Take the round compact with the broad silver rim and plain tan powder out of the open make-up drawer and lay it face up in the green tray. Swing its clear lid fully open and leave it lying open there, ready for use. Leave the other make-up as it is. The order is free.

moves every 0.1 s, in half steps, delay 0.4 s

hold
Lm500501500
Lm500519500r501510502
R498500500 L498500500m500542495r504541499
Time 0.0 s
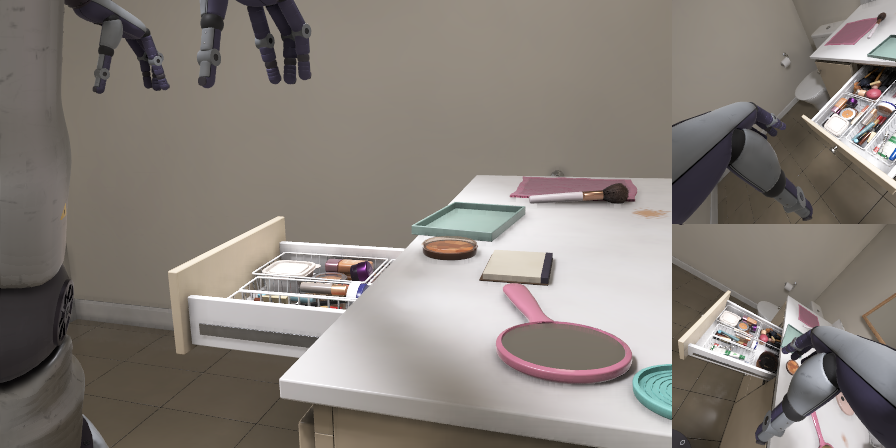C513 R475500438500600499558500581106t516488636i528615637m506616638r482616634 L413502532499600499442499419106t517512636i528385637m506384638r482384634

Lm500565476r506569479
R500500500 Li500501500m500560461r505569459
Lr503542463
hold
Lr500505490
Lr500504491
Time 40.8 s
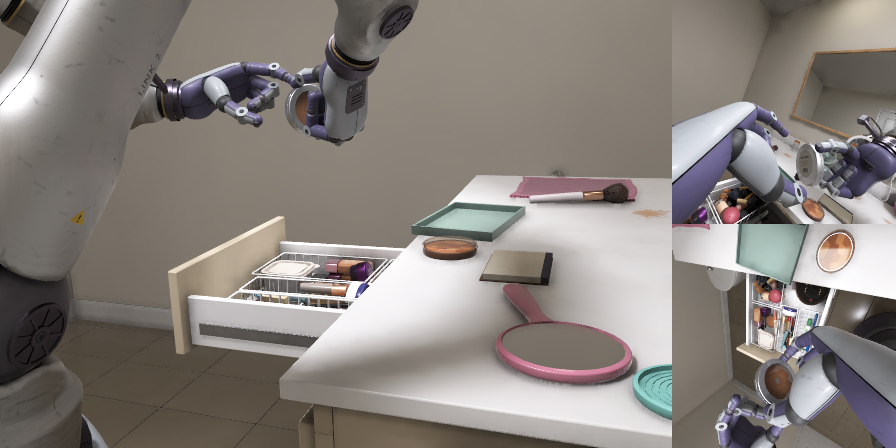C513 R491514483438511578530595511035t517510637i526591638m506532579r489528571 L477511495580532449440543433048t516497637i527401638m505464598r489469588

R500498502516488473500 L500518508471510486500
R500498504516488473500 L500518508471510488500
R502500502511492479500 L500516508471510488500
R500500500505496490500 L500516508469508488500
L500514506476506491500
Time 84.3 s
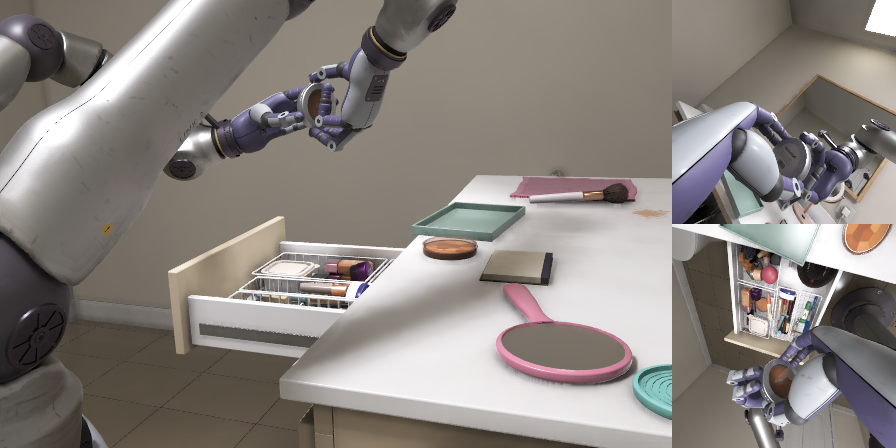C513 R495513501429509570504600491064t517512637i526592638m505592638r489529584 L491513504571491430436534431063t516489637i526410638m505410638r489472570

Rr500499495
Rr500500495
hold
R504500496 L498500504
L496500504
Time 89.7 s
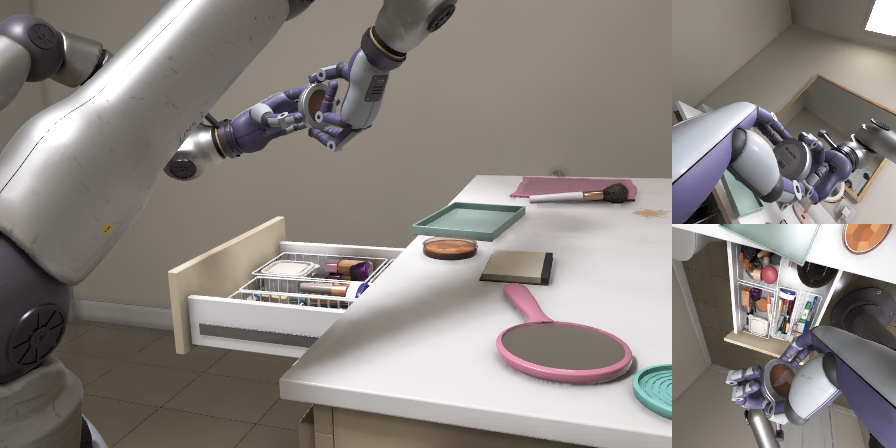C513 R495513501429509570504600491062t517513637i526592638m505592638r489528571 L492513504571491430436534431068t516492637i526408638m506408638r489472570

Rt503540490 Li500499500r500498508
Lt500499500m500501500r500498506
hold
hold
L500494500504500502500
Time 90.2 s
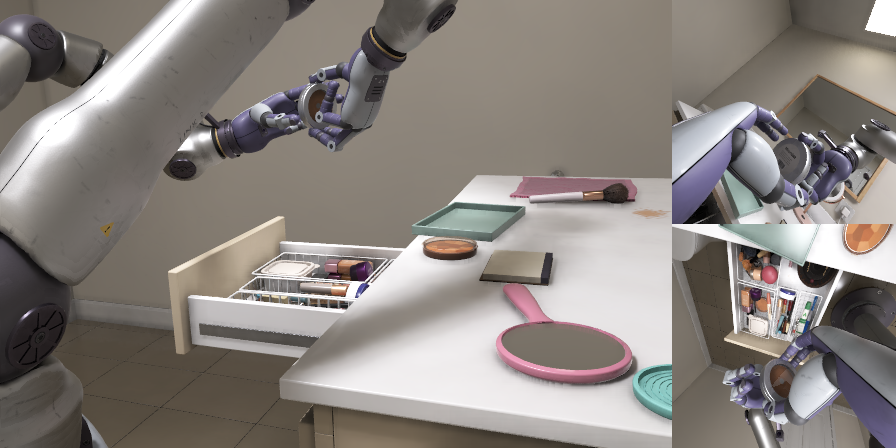C513 R495513501429509570504600491062t517513637i526592638m505592638r489528571 L491513504571491430436534431087t517501637i527397638m506397638r489471582

L498488498508502506500
L498484496510502509500
L498488496510502509500
L498492498
L500496500502500502500
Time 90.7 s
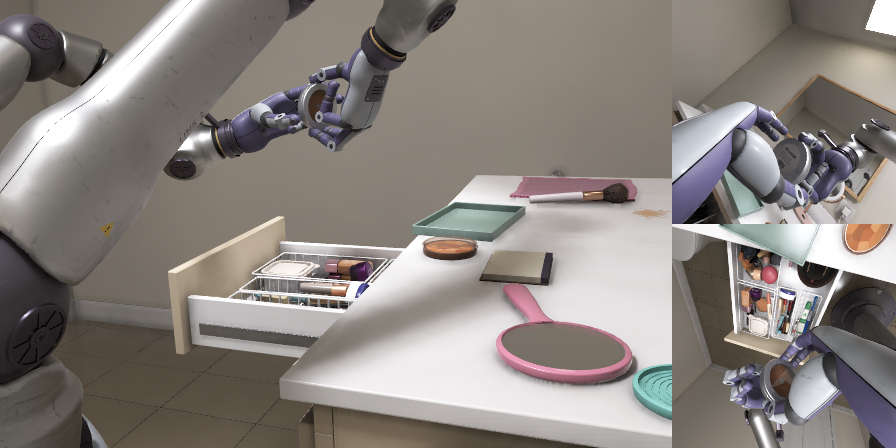C513 R495513501429509570504600491062t517513637i526592638m505592638r489528571 L492513504571492430436534431086t517500637i527397638m505397638r489469588

hold
hold
hold
Lt500494500i500504500m500505500
hold
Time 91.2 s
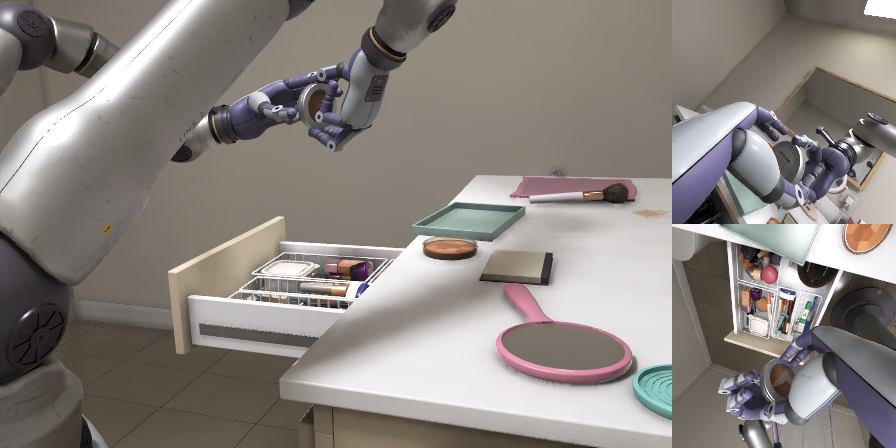C513 R495513501429509570504600491062t517513637i526592638m506592638r489528571 L491510503570500429433535434086t517500637i527397638m505397638r489469588

Li500504500m500505500
Lt500495500i500504500m500505500
Lt500495500i500504500m500505500
Lt500495500i500504500m500505500
Lt500496500i500504500m500505500
Lt500501500i500504500m500505500
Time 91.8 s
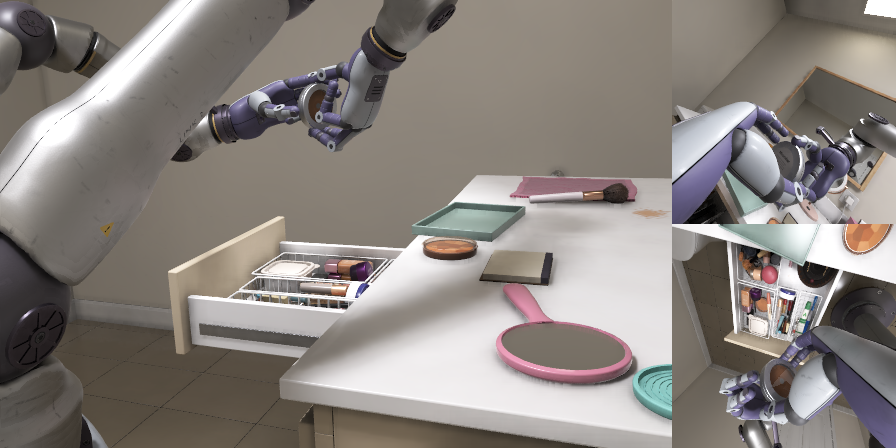C513 R495513501429509570504600491062t517513637i526592638m505592638r489528571 L491510503570501429433535434076t517494637i527402638m506403638r489469588

Li500504500m500500499
Li500505500
Li500505500m500499500
Li500505500
Li500505500
Li500505500
Lt500492500i500503499m500504499
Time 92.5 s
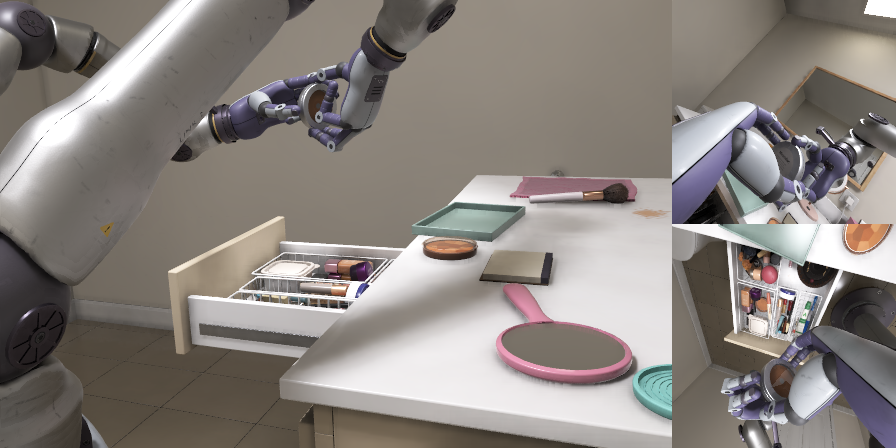C513 R495513501429509570504600491062t517513637i526592638m505592638r489528571 L491510503570501429433535434067t517492637i526410638m505407638r489469588

Lt501476498i499510498m500512498r500501496
Lt502462493i499518496m500518495r500502495
Lt502460492i498520496m500520495r500501495
Lt502460490i498522495m500522494r500501495
Lr500501495
Lr500501495
Lr500501495
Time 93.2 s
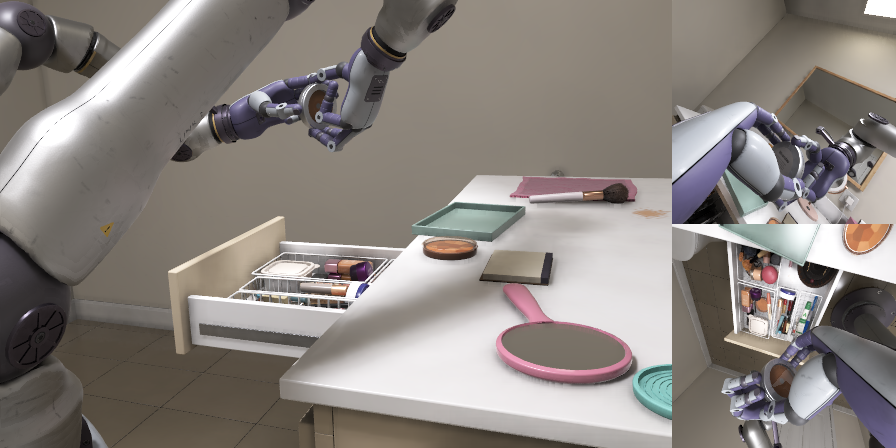C513 R495513501429509570504600491062t517513637i526592638m506592638r489528571 L491510503570501429433535434060t517488637i526415638m505409638r489470585

Lr500501495
L498502500r500501495
R502498498 L498504502r500500495
R502496498
R504494496 L498506504
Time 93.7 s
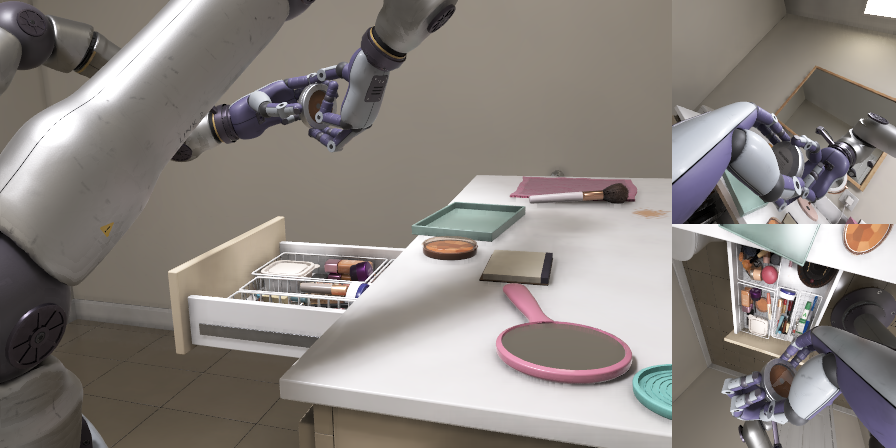C513 R495513501429509570504600491062t517513637i526592638m506592638r489528571 L491510503570501429433535434058t518487637i525416638m505409637r489472577

hold
hold
Lt499461490
hold
hold
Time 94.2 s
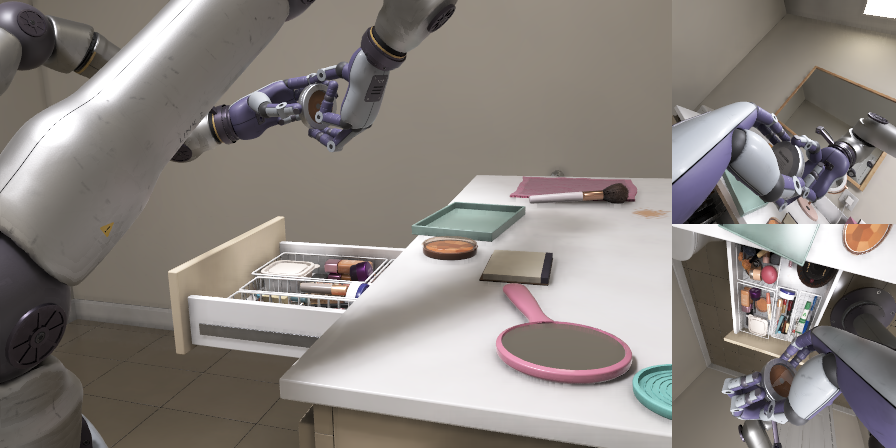C513 R495513501429509570504600491062t517514637i526593638m506592638r489528571 L491510503570500429433535434058t518487637i526416638m506409637r489472571

R506494496 L496506506
R508494494 L494506508
L494506508
R510494493 L493506510
Rt502538491
hold
hold
R511494491 L491506510t498461490
R513494491 L489506511
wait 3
R515494489 L491504514
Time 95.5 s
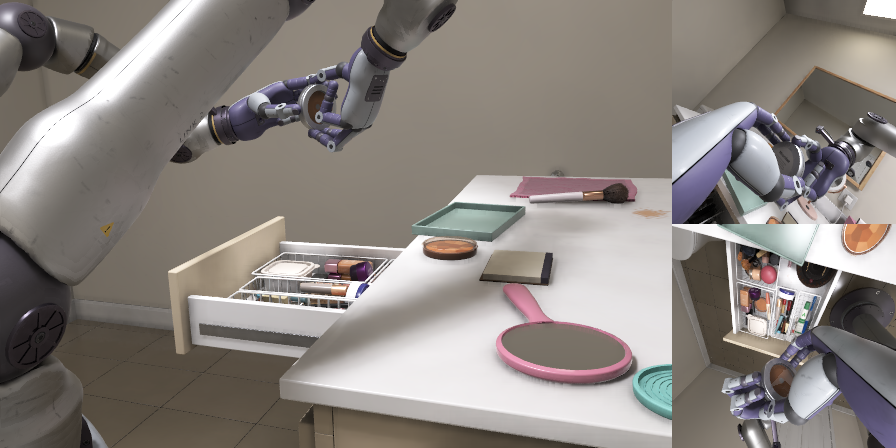C513 R495513500429509570504600491062t518514637i526593638m505593638r489528571 L491511503570500428433535435059t518487637i526415638m505409638r489472571

L489504513
R515494489502502500500 Lt502460490
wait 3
R517494489 L489506515
hold
R517494489 L489506515
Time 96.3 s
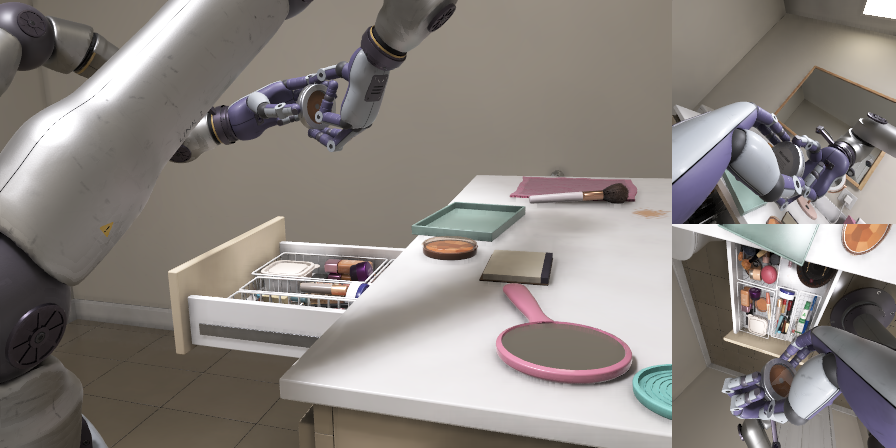C513 R495513500429509570504600491063t518514637i526593638m506593639r489528571 L490510503570500428433535435059t519487637i526415638m505409638r489472571

L489506515
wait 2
R519494489 L489506515
L487506517
hold
R517494487
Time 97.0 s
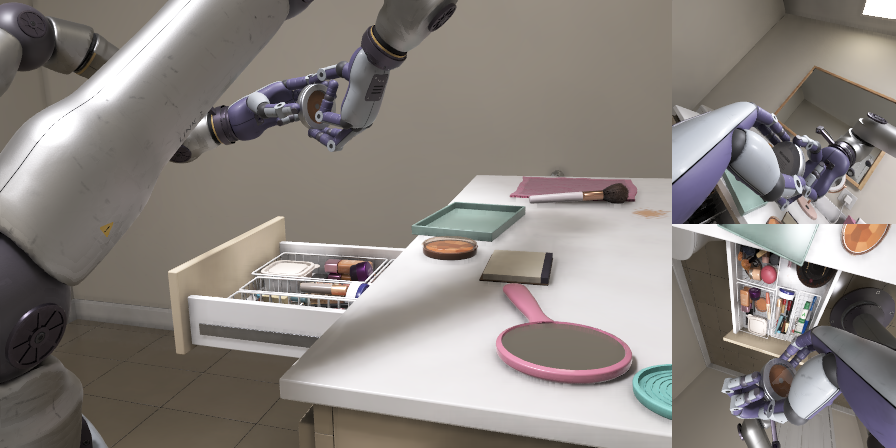C513 R495513500429509570503600491063t518514637i526594638m505593639r489528571 L490511503570500428433535435058t520487637i526415638m506409638r489472571

L489506515
hold
hold
Rt501517494i498478496m500477494 Lt501474491i498523495m500522494
Rt500508498 Lt500493499i498518497m500516497
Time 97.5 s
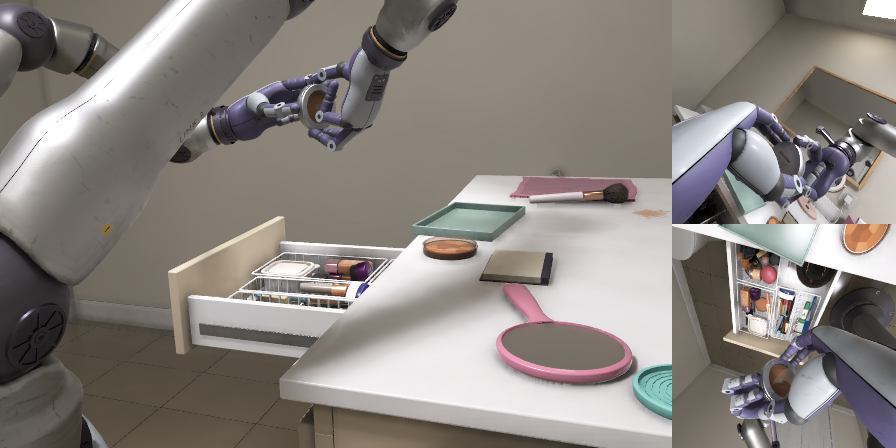C513 R495513500429509570504600491064t518513637i526594638m505593639r489528571 L490511504570500428433535435058t520486637i526415638m506409638r489472571

Rt500505499 Lt500502503i499514498m500510499
Rt500501500m500487497 Lt499509504i499510498m500505499r500500501
Lt499513505i499507499m500502500r500500503
Rt500502499 Lt499515504i500504499m500499500r500500504
Lt499515504i500503500m500498501r500499506
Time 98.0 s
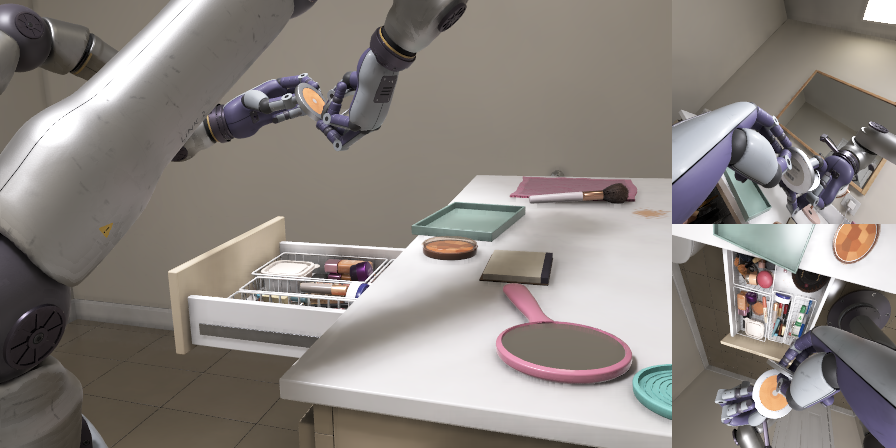C513 R498514497429510570504599490004t519555627i525576637m505575634r489528570 L488509508571499430435536433004t519447628i524428636m506426635r489472571

R493486514 Lt499512503i500504500m500499501r500499506
Rt500501499 Li499507499r500499506
Rt500497501i499492497m500493499 Lr500500504
Rt499493503i500495498m500496500 Lm500504499r500500503
Rt499488505i500498499m500499501r500501502
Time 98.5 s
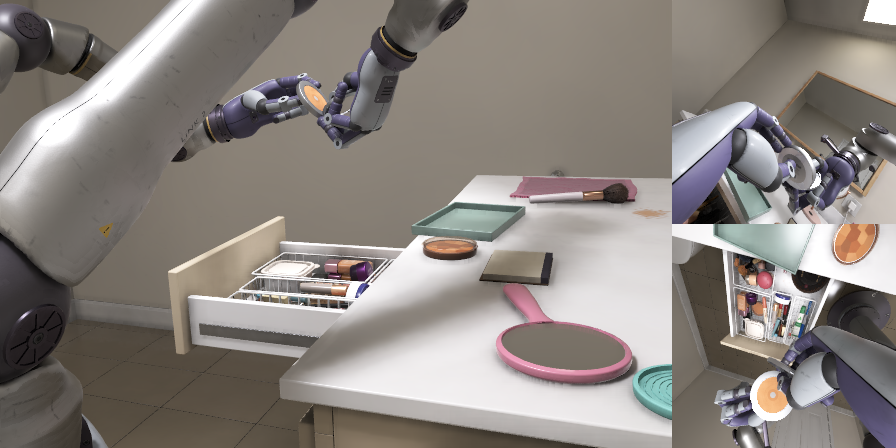C513 R498514497429510570504599490001t519554628i524573637m506571634r489528570 L488510508572499430435536433026t517464634i525422638m505422637r489472575

Rt499487505i500499500m500500501r500501503
Rt499492503r500501504 Lr500500501
hold
Rr500500503
hold
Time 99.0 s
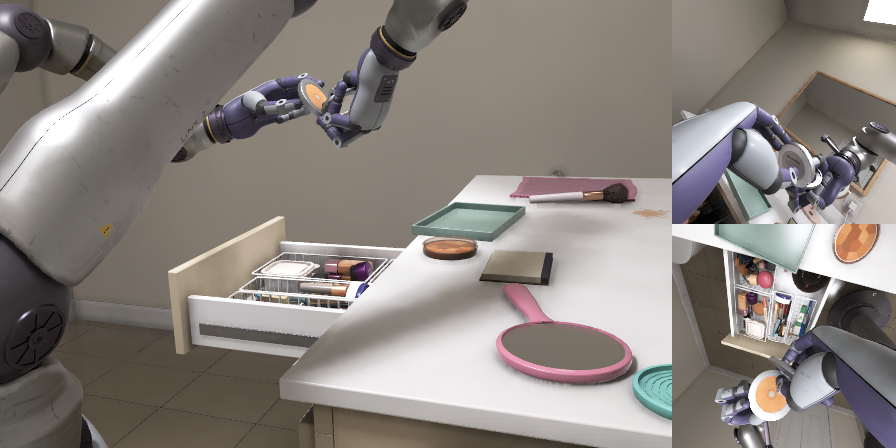C513 R498513497429510570504599490009t519548631i525575636m506572635r489528571 L488510507572499430435535433037t516472636i525418639m505418638r489471582

hold
Rt500501499m500492498
Rt500503499i499493499m500491498
Ri499492498
Rt500503499m500490497
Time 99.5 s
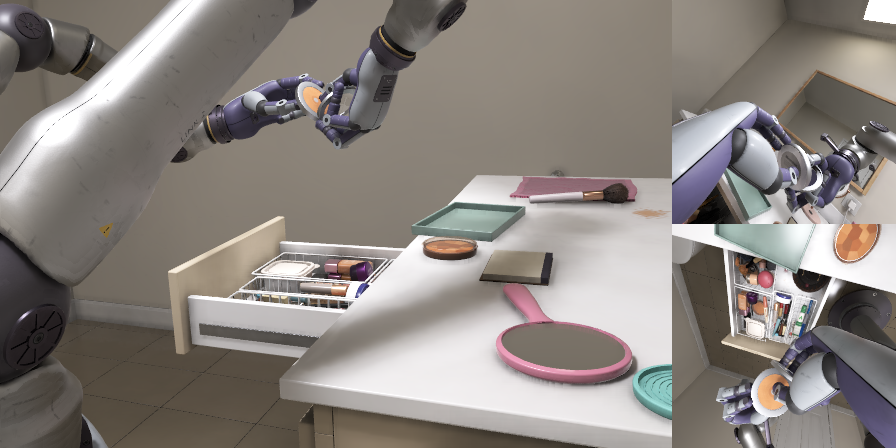C513 R498513497429510570504599490022t518540634i525579637m506578637r489529575 L488510507572499430435536433037t516472636i525419639m505418638r489471582

Rt500503499i499491498r500500499
Rt501504499i499491498m500489497
Rt501504499i499490498
Rm500488497r500500499
Ri499489497m500488496
Rt500503498i499489497m500488496r500500499
Rt500504498i499489497m500488496
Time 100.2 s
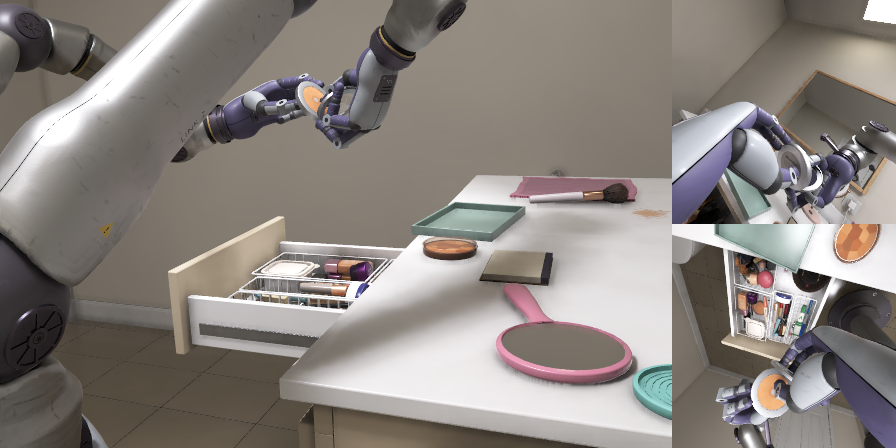C513 R498513497429510570504599490017t518545632i525578637m505577636r489529575 L488510507572499430435536433037t516472636i525419639m505418638r489471582

Ri499489497m500488496r500500499
Ri499488497m500487496
Rt500504498m500488496r500500499
Rt500505498
Rt501505498m500488496r500500499
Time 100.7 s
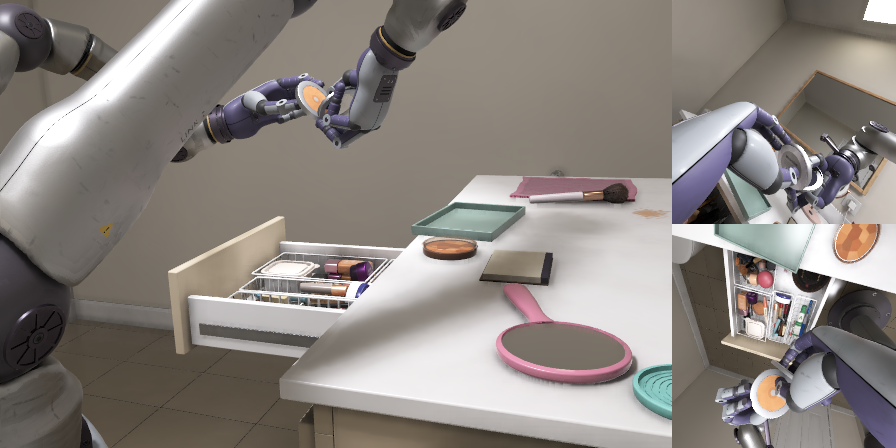C513 R498513497429510570504599490011t519548630i525576637m506576636r489529573 L488510507572499430435536433037t516472636i525419639m506418638r489471582

Rt500504498i499488497
Rt500504498m500487495
Rt500504499i499488497r500500499
Ri499488497
hold
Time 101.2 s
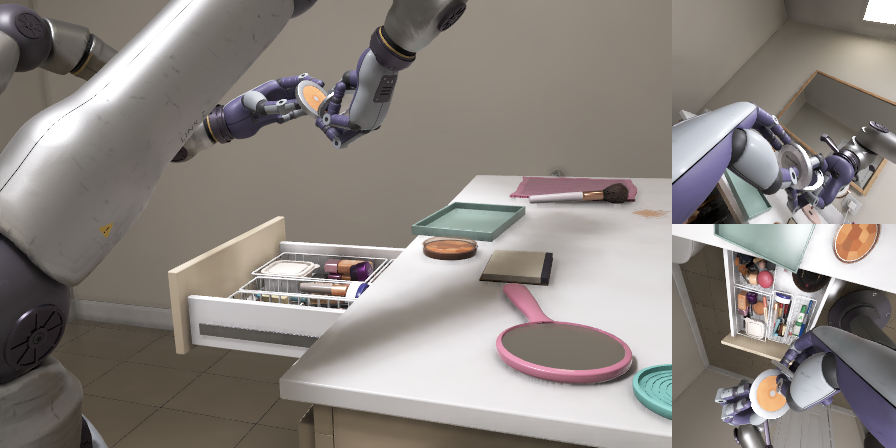C513 R498514497429510570504599490006t519552628i525575636m505574636r489529572 L488510507572499430435536433038t516472636i525418639m505418638r489471582

hold
hold
hold
hold
hold
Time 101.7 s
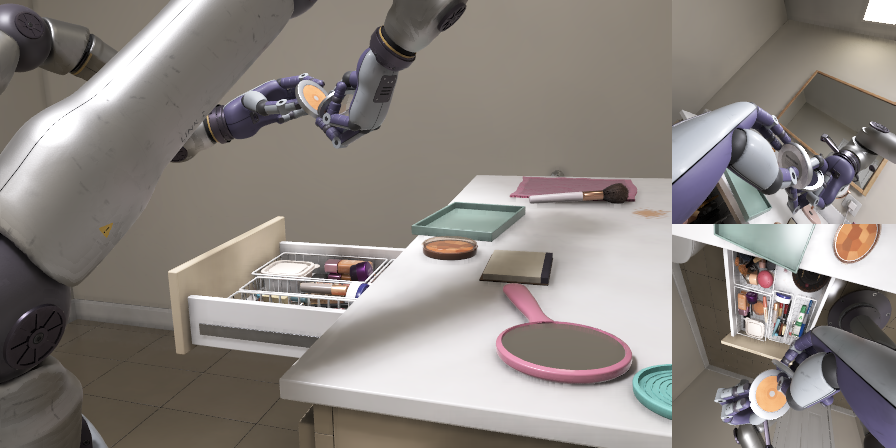C513 R498514497429510570504599490003t519554628i525574636m505573635r489528571 L488510507572499430435536433038t516472636i525418639m505417638r489471582

hold
hold
hold
hold
hold
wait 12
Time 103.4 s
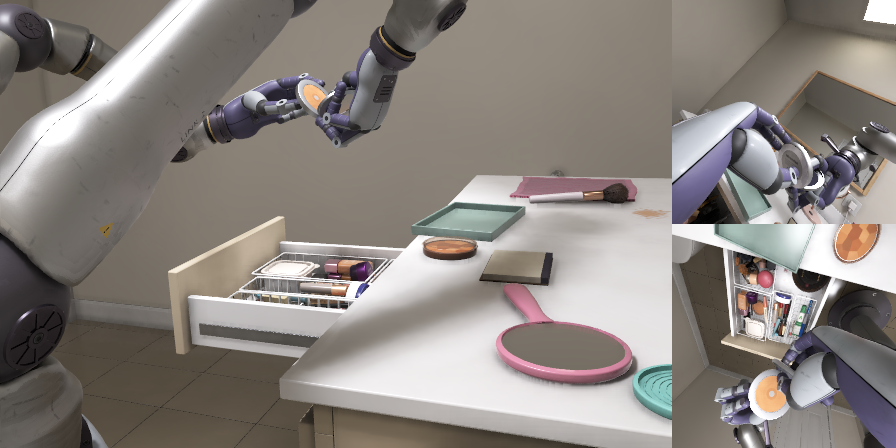C513 R498513497429510570504599490003t519554628i525574636m505573635r489528570 L488510507572499430435535433038t516472636i525417639m506417638r489471582

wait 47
R498490508 L503510488i499512498m500505499
R498492506 L503508490t500510501i500502500m500496500r500499502
R498494506502500500500 L502506492500502502500t500525502i501485501m500482501r500499504
R500496506t501510496i498481495m500482494 L502504494t500532501i502475499m500476500r500498505
R500500502500500500500t501511495m500484495 L500500498500500500500t500526499i502478498m500476499r500499504
R498504498t501514494 L500496504i501485498m500487499
Rt501518492i499486496 L496498506i500495499m500495499
Rt501518491m500489495 L494500508
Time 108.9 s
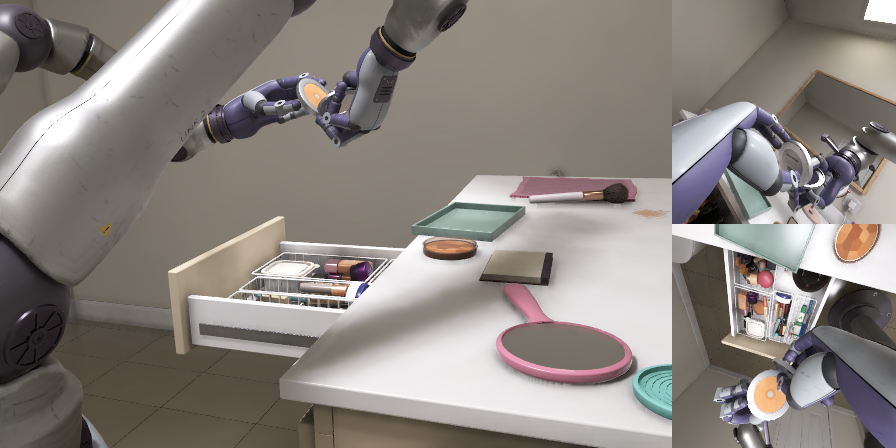C513 R498513497429509570504599490001t519554628i524572636m505570635r489528570 L488510507572499430435535433054t516481638i526410640m505411639r489470584

Rm500488495 L491498510i500502500
L489498511
L492500508
hold
hold
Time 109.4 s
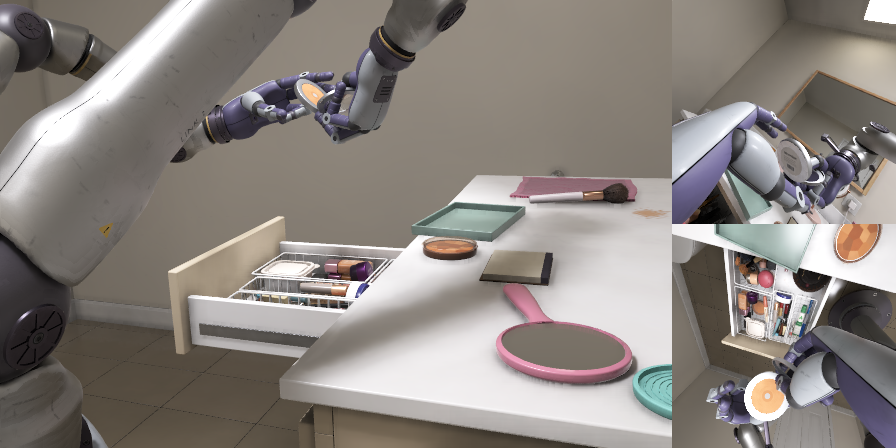C513 R498513497429509570504599490000t520552630i524568637m506565636r489528571 L488510508572499430435535433101t516507637i528389638m505389638r489469588

L502504496486498493500t500497500i500504500m500504500
Rt501518490 L504506494475496489500t500495501i500503501m500503501
L504508494469496486500t501483502i499509501m500509500r500501497
L504508494469496486500t500497500i500503500m500503500r500500501
L506510494469494486500t500489501i500506501m500506500r500500498
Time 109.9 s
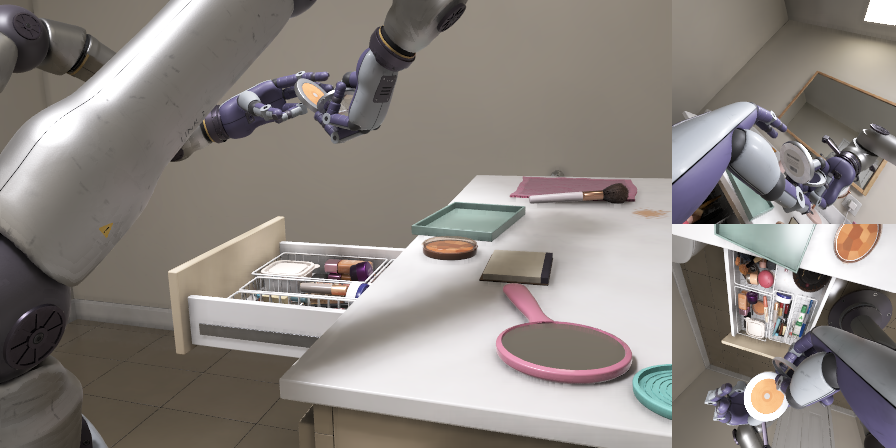C513 R498513497429509570504599490000t520552631i524568637m505565636r489528571 L486510509572499430435535433101t516507637i528390638m506389637r489469588

L506508492469494486500t500506499i500498499m500499500r500499502
L505506490469496486500
L505508490469496484500
L506506492469496484500t500503499
Rt500519489 L506508492469496486500
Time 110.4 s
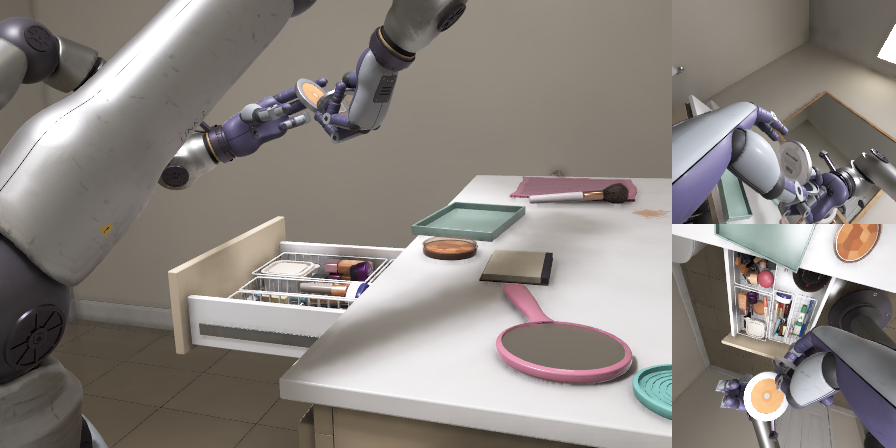C513 R498513497429509570504599490000t520552630i524568637m506565636r489528571 L488511508573472437442523422084t517497638i527397639m505397638r489470587

L507506490469496486500
L507504490471496486500
L509498490480498491500
L510494493490498495500
L506496496
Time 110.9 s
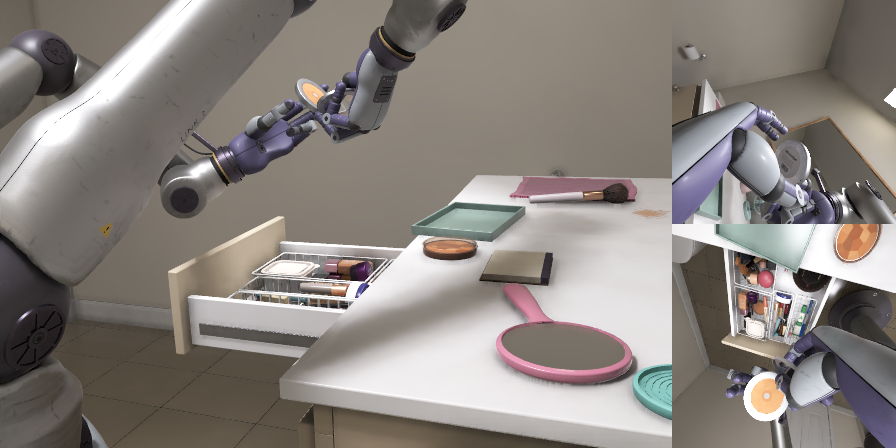C513 R498513497429510570504599490000t520552630i524568637m506565636r489528571 L489511507570446453448507415090t517502637i527396638m506396638r489469589

hold
hold
L502498498
hold
hold
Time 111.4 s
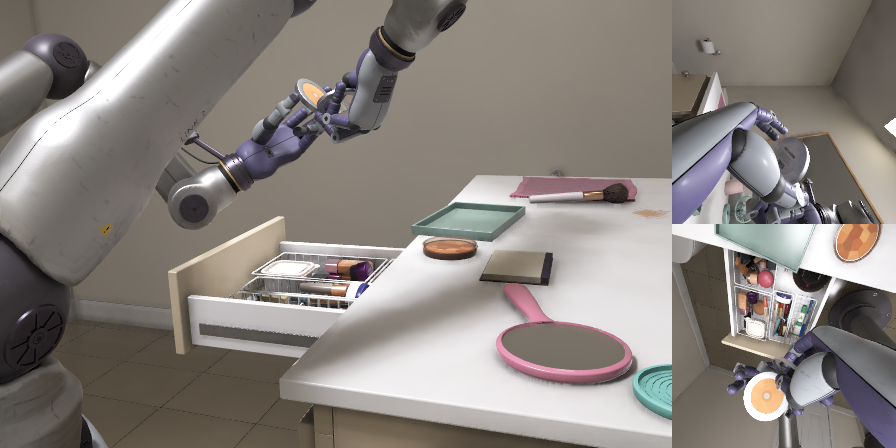C513 R498513497429509570504599490000t520552630i524568637m506565636r489528571 L491511505567435464450497413090t517502637i527396638m505396638r489469589

hold
Lt500494500i499506500m500505500
hold
Li499506500m500505500
Lt500495500i499506500m500505500
Lt500495500i499506500m500505500
Lt500495500i499506500m500505500
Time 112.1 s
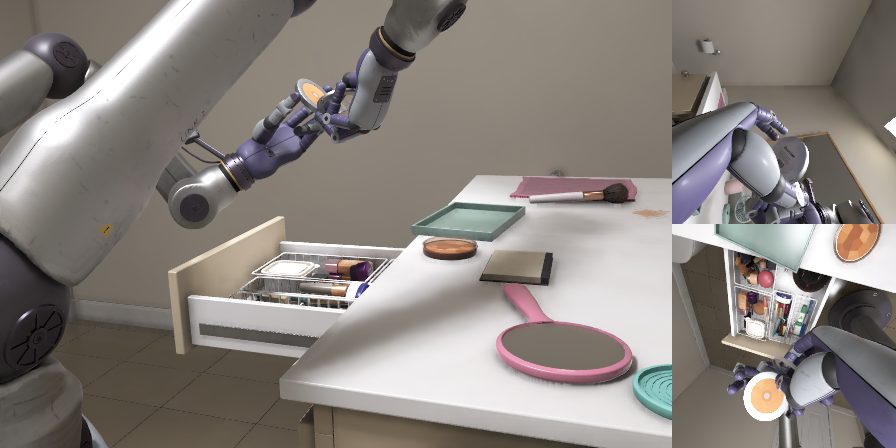C513 R498513497429509570504599490000t520552630i524568637m505565636r489528571 L491510505567435464450497413088t517501637i527397638m506396638r489469589

Lt500495500i499506500m500505500
Lt500495500i499505500m500505500
Rt500520488i499487495m500489494 Lt499500500i500500501m500505500
Lt500497500i500502500m500501500r500500499
R502500500 Lt500490500i500505500m500503499r500501496
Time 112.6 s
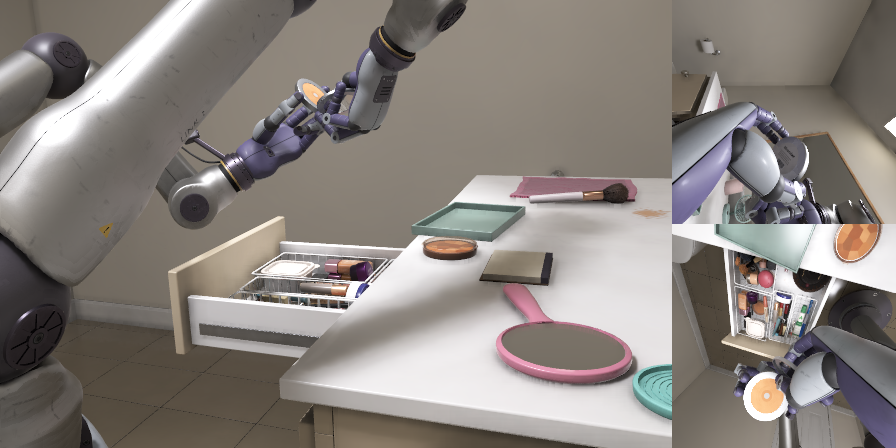C513 R498513497429509570504599490000t520552630i524568637m505565636r489528571 L491510505567435464450497413070t517492637i526407638m505405638r489469589

Lt501484499i499508499m500506499r500502495
Lt501483499i499509499m500508498r500501495
Li499510499m500509498r500501495
Lr500501495
Lt501483499m500509499r500501495
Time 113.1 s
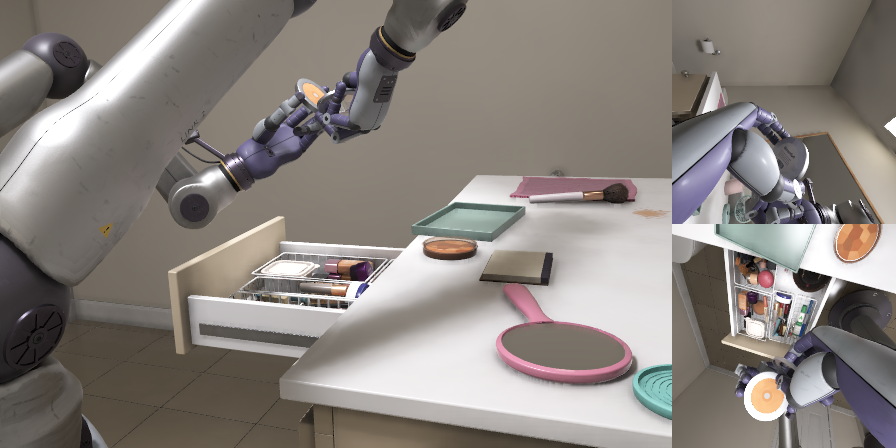C513 R498513497429509570504599490000t520552630i524569637m506565636r489528571 L491510505567435464450497413065t516490637i526409638m506408638r489470586

L500500500r500501495
Rt499510495i500493498m500494497 Lr500501495
Rt499500500i500501500m500501500 Lr500501495
Rt500499500 Lr500500495
Rt500498500i500501500m500502500
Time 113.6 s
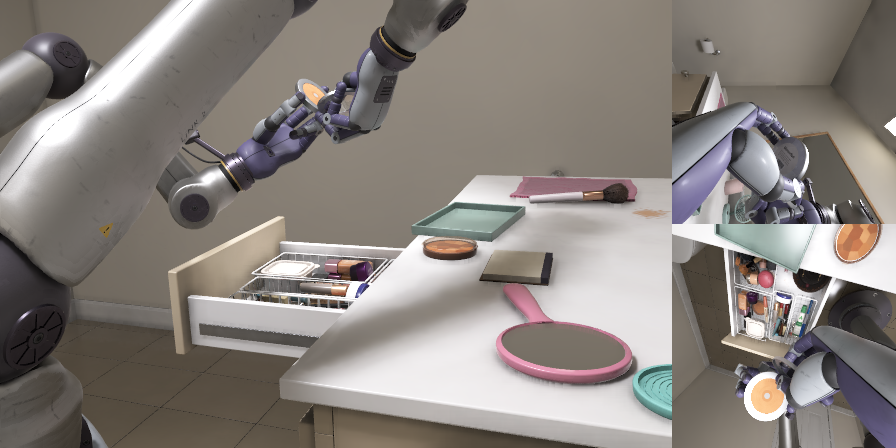C513 R498514497429510570504599490000t520552630i524569637m505565636r489528571 L491510505567435464450497413064t516489637i526409638m506408638r489471578

Rt500498500i500502500m500502500
Rt500498500i500503500m500502500
Rt498483503i501510500m500509500r500500507
Rt498479505i501510501m500512501r500501510
Rt498480505i501507501m500509501r500501506
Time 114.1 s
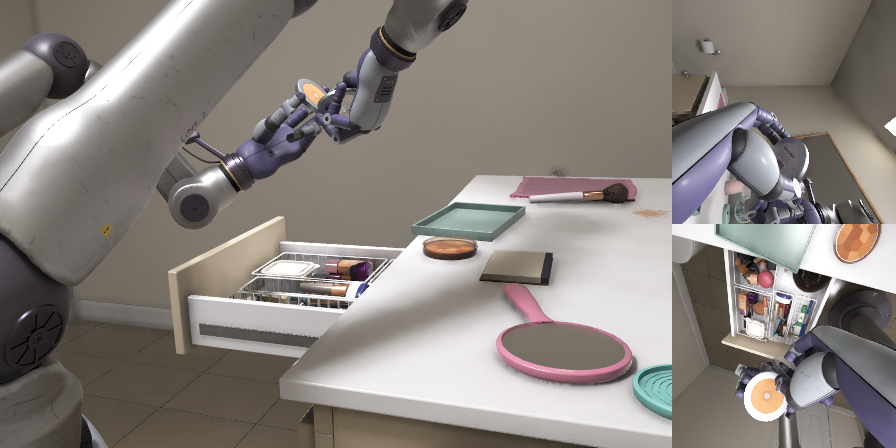C513 R498514497429510570504599490003t520550631i524571637m506568637r489528571 L491510505567435464450497413064t516489637i526409638m505408638r489472572

Rt498487503i500501500r500503512
Rr500503512
Rt499496501r500503513
Rr500503509
Rr500502507 Lt503483499r500500499
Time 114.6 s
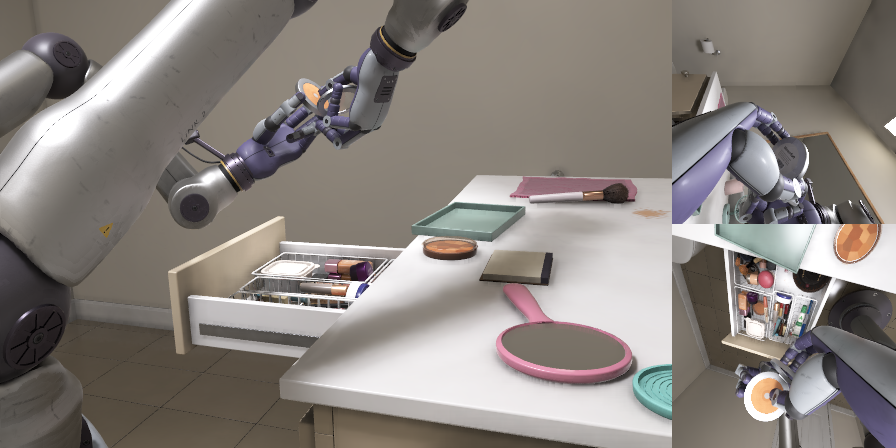C513 R498513497429509570504599490035t518529636i525581638m506579638r489529578 L491510505567435464450497413064t516489637i526409638m505408638r489472571

hold
Rr500501503
hold
Lt505484498
Rr500500501
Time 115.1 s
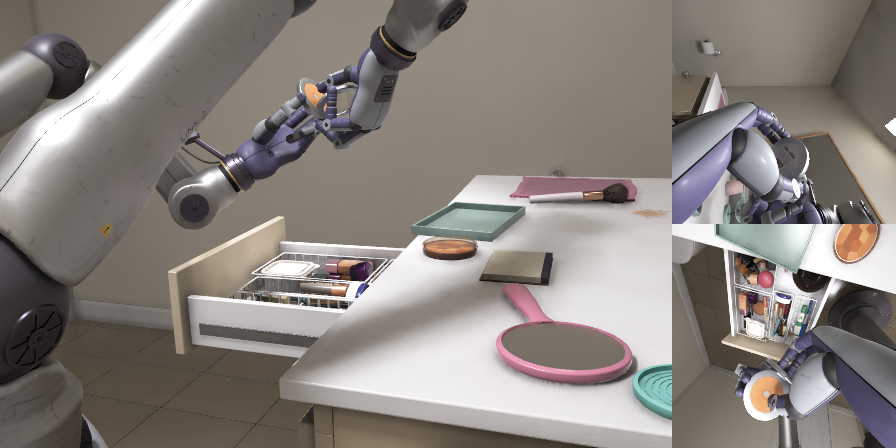C513 R498513497429509570504599490040t516523637i525580638m506579638r489532591 L491511505567435464450497413064t515489637i526409638m506408638r489472571

hold
R512500493r500500499
R529496482
R539494476r500500499
R539494474r500499497
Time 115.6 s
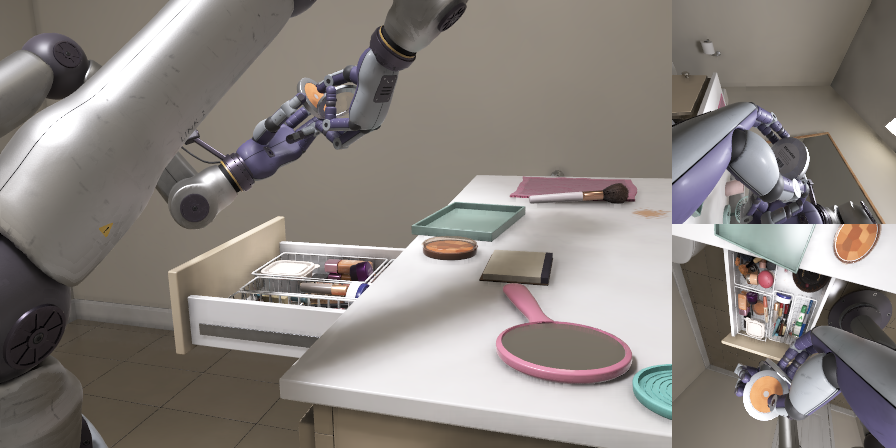C513 R498513497429510570504599490040t516523637i525580638m506579638r489531592 L491511505567435464451497413064t516489637i526409638m505408638r489472571

R535500474
R527510475
R517518479 Lt500483499m500508499
R511520481
R505520484
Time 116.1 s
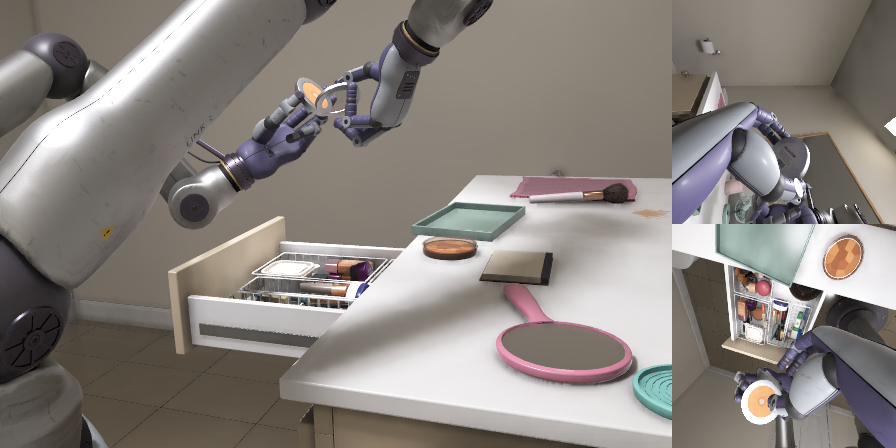C513 R506512492429510570504599490040t516523637i525580638m506579638r489531590 L491510505567435464450497413064t519489637i526409638m505409638r489472571

R503518488
R500518492
R500516494
R500510496
hold
